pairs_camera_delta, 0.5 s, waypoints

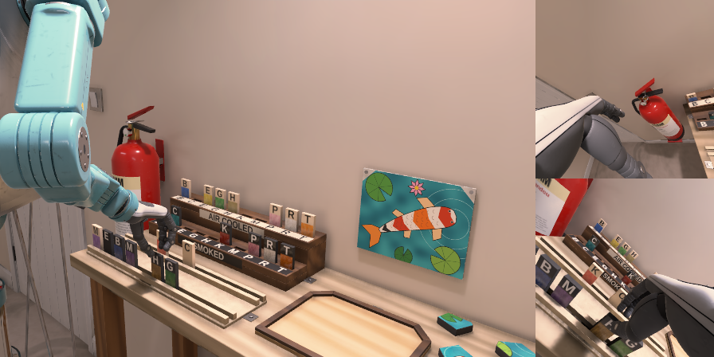R -245 153 975, 10 91 41, 63 -38 68, 18, tips 15 30 124, 21 63 126, 4 63 125. L -502 -262 1126, -3 97 26, -9 25 -96, 96, tips 15 12 123, 21 -106 124, 4 -106 125. Base. Camera 489, 3 -97 -26

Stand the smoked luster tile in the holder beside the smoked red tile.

R: position x=-1 y=+27 z=+7 rotation rx=+0.0 ry=-0.5 rz=+0.0 grip=-18 thumb thumb_x=+0 thumb_y=+4 thumb_z=+0 index index_x=+0 index_y=-7 index_z=+0 middle middle_x=+0 middle_y=-10 middle_z=+0 | L: position x=+0 y=+0 z=+0 | base forward=+0 left=+0 turn_left=+0.0
